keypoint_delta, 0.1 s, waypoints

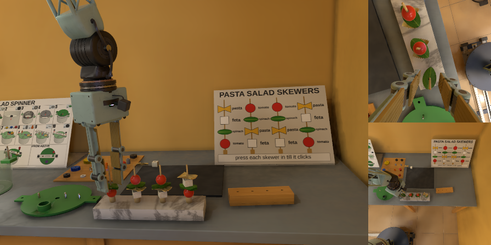R -218 306 770, 0 100 0, -55 0 -84, 44. Base. Camera 404, -1 21 98, 100 6 0

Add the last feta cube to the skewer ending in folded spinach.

R500499500497501496503501504 B500500500
